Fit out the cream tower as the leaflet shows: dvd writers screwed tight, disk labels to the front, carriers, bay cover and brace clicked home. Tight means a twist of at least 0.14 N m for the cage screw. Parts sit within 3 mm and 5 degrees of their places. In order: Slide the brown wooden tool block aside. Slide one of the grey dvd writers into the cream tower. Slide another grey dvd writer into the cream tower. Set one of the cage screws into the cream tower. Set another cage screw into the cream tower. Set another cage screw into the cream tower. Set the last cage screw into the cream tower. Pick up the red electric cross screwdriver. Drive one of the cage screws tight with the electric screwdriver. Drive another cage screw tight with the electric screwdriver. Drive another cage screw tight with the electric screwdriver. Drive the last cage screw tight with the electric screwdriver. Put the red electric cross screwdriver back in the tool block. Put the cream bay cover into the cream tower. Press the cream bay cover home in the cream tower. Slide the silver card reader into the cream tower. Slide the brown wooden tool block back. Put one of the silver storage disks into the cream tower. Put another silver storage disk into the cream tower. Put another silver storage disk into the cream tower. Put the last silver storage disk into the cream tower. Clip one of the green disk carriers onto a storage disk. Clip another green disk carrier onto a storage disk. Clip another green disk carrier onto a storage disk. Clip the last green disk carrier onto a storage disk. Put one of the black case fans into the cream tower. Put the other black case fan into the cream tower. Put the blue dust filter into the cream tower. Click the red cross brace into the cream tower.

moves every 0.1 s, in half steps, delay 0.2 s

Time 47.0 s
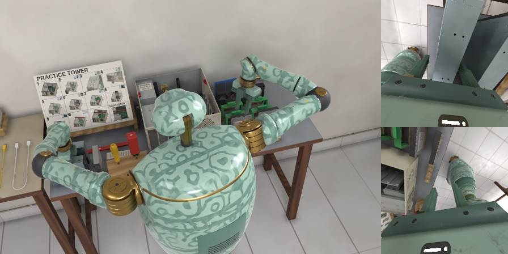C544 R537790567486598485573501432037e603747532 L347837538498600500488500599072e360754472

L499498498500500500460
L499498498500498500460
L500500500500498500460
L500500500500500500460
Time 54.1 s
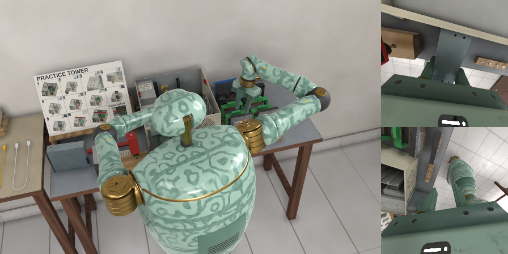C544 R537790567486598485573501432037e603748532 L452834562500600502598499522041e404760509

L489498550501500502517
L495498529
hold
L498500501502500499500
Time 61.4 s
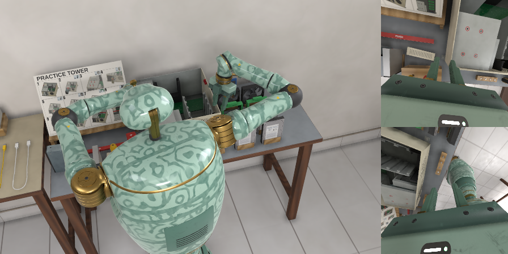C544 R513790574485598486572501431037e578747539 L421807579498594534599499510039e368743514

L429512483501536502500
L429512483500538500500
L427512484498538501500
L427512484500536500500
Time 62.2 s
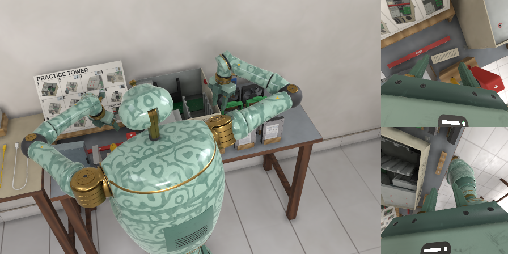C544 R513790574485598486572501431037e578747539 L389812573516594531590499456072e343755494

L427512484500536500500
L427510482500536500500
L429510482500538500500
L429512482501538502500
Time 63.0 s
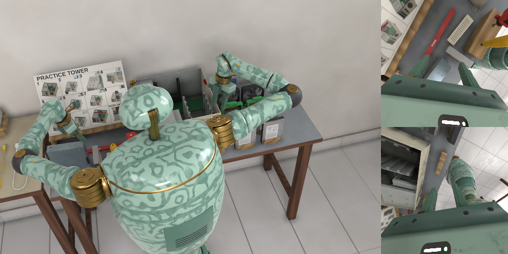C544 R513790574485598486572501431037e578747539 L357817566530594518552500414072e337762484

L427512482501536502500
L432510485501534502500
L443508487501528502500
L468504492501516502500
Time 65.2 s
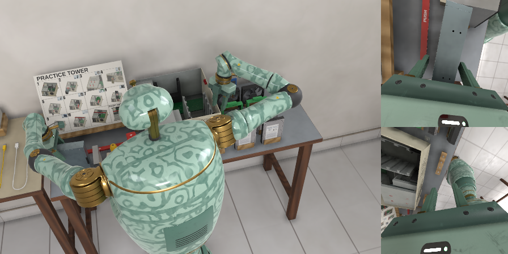C544 R513790574486598486572501431037e578748539 L335837560535594504512500401072e345771493

hold
L499500498498500501460
L499500498498500501460
L502498499500500500460
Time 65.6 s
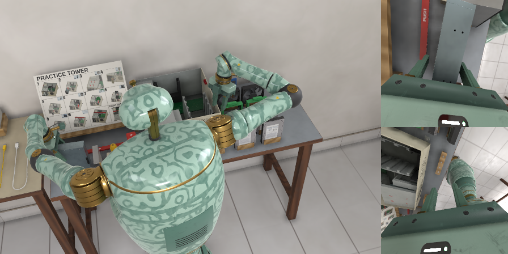C544 R513790574486598486572501431037e578747539 L335839560535594504512500401069e346772493

L502498499502500499490
L502498499500500500490
L500498500500500500490
hold
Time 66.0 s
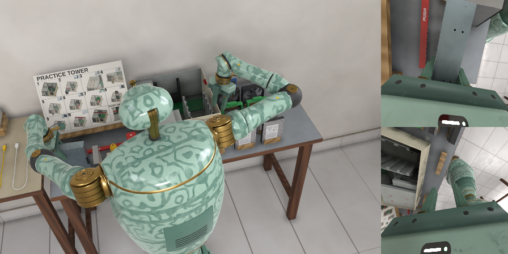C544 R513790574486598486572501431037e578748539 L335839560534594504512500401041e346772493

hold
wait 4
L503470489e473482475
L507440477e452468451
L510416459
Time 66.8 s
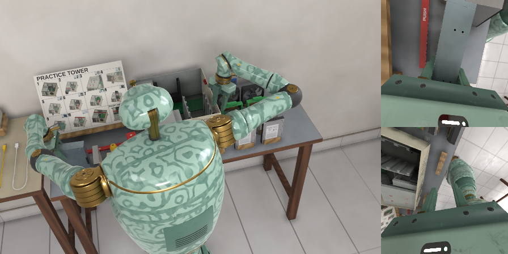C544 R513790574486598486572501431037e578748539 L335839560534594504512500401041e346772493

L512402448
L512400441
L512402441
L513404443
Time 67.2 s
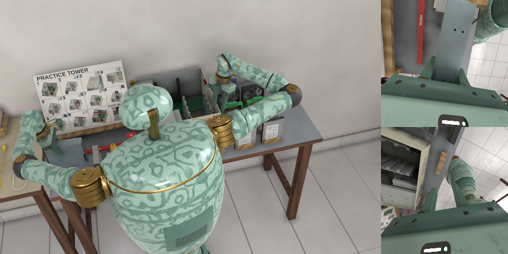C544 R513790574486598485572501431037e578747539 L337824552533594504512500401041e335765480

L515402442
L515402442
L517402444499498498500
L525404448499494498500
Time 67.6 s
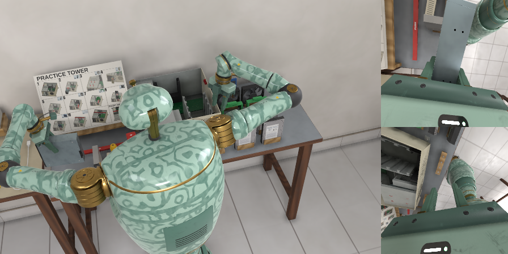C544 R513790574486598485572500431037e578747539 L340804540534594504512500401041e328756465

L537408452500490500500
L556420465501480497500
L573436480501470497500
L581458496499466498500e501474489
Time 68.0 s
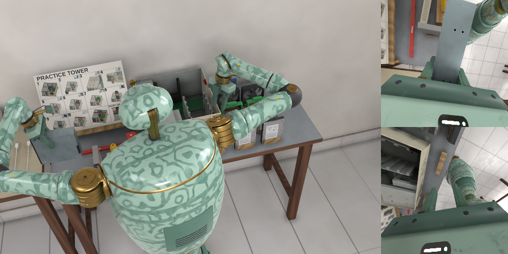C544 R513790574486598485572500431037e578747539 L345785528533594505516500401041e326747454

L583474508499464498500e503480508
L582486517499464498500e503482514
L580490520501462497500
L580492518501464497500
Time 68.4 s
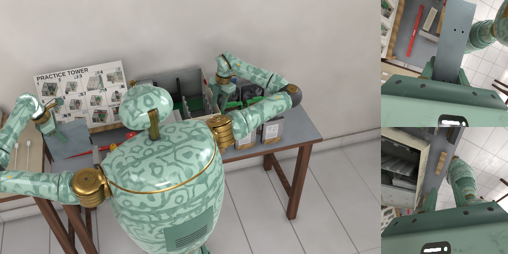C544 R513790574486598486572500431037e578748539 L361776527531594513540500408041e326742452

L580494518501464497500
L580494520499464498500
L580494520499464498500
L580492520501462497500
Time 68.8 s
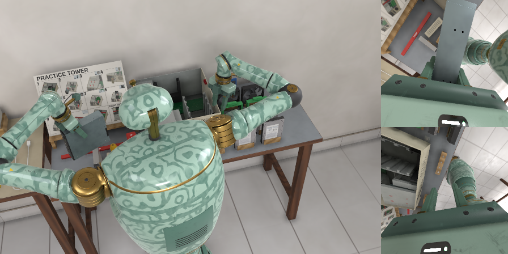C544 R513790574486598486572500431037e578747539 L378776531526594522564500423041e327738458

L580492518501462497500
L580492518501464497500
L580494518502464499500
L580492520502464499500
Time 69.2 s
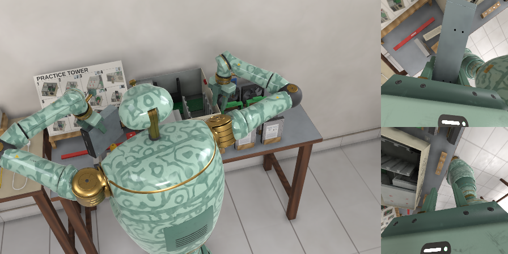C544 R513790574486598486572500431037e578747539 L395776535519594527583499445041e332731471

L580492518502464499500
L578494518501464497500
L580494518501464497500
L580494518502464499500
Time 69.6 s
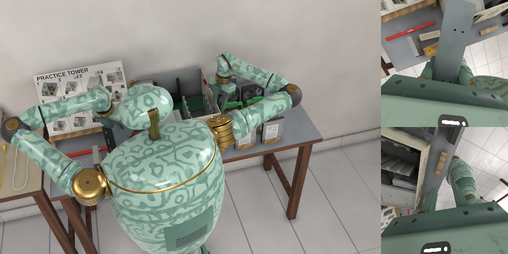C544 R513790574486598486572500431037e578747539 L412776539510594531595500470041e344720485

L580500518504462499500
L578518518504462499500
L573538518502466499500
L559562518502474499500
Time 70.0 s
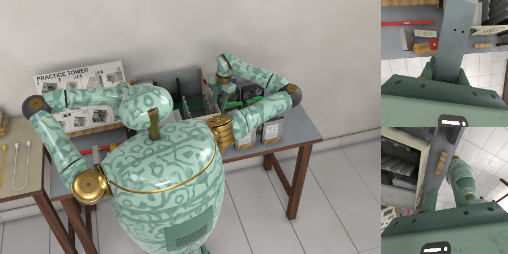C544 R513790574486598486573500431037e578747539 L427776542502595533600500494041e363710497

L540584514502480499500
L522596510502488499500
L511600507
L504602505502498499500
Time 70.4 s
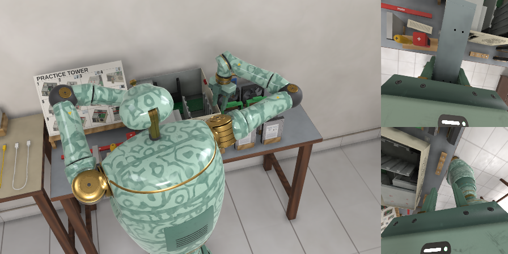C544 R513790574486598486573500431037e578747539 L442791546494594532598500519041e381711508

L499602504
L499600504e508574529
L499598504
L499582503
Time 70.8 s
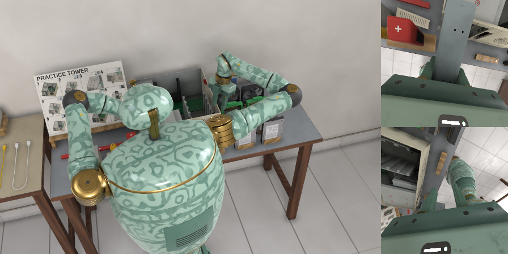C544 R513790574486598486572501431037e578747539 L443814547493594532598500521041e386724516

L499558503e501556510
L501528502e493540504
L500506500e496516501
hold
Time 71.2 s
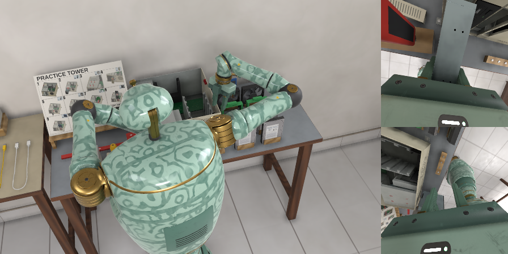C544 R513790574486598486572501431037e578747539 L443832548493594532598500521041e387740520

hold
hold
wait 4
L498500507502500499500
L499504515
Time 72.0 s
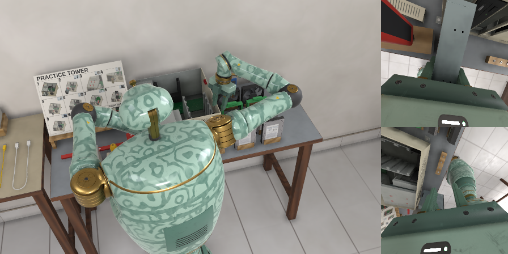C544 R513790574486598486572501431037e578748539 L443834548493594532598500521041e387742520

L497502518
L497498516503500501500
L497496516
L498496513
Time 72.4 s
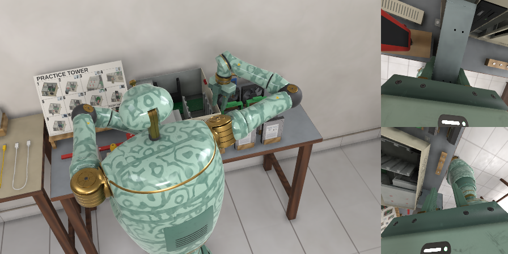C544 R513790574486598486572501431037e578748539 L443835552494594533598499521041e387744520

L496494514
L496494514
hold
hold
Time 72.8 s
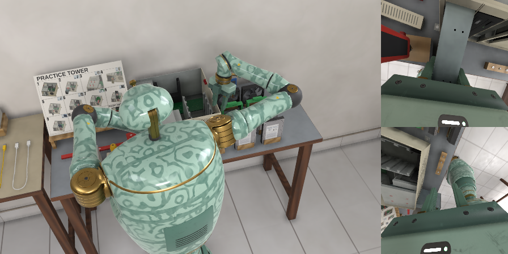C544 R513790574486598486572501431037e578748539 L442835555493594533598500521041e387744520

L499496498502500499500
hold
hold
L496494520
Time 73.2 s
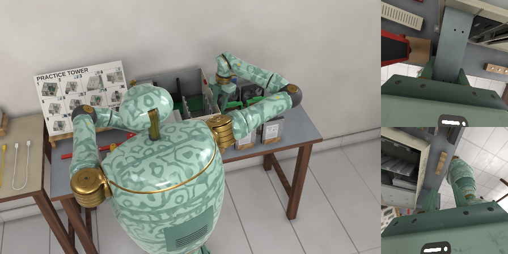C544 R513790574486598486572501431037e578748539 L442836556493594533598499521041e386745520

L491494543
L489496554
L489496554
L489494550
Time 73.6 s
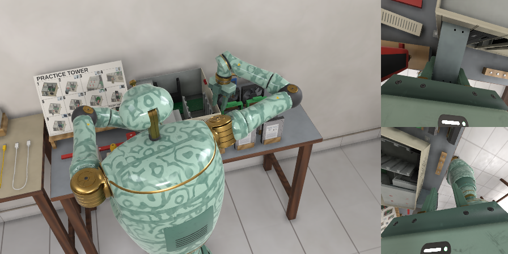C544 R513790574486598486572501431037e578748539 L440836562493594533598500521041e386746520

L489498544500500500517
L494498525
L498498507
hold
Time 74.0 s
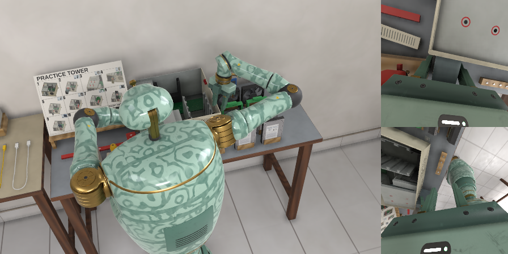C544 R513790574486598486572501431037e578748539 L438836573493594532598500521058e387749521

L502500493
L507504470
L513506443
L518508420e502476499
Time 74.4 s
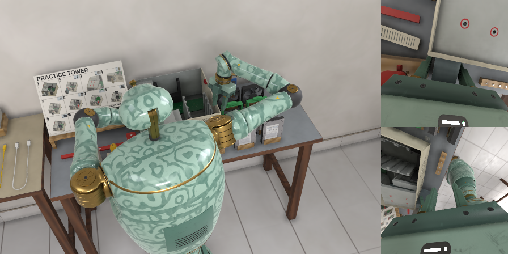C544 R513790574486598486572501431037e578748539 L438836572493594533598499521058e387749521

L519508411e497490499
L516508421e491512499
L512506441500500500500e491514499
L506504468
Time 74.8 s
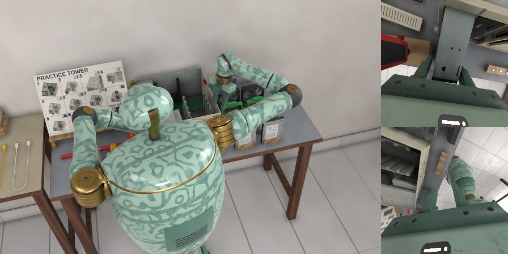C544 R513790574485598486572501431037e578747539 L442837555493594533598499521058e386746520

hold
hold
hold
hold
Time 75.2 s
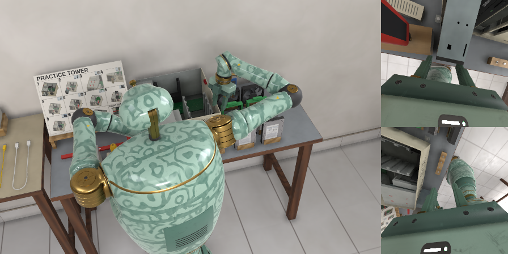C544 R513790574485598486572501431037e578747539 L443838549493594533598499521058e386748520

L500498500500500500460
L500498500500500500460
L500500500500500500463
hold
hold
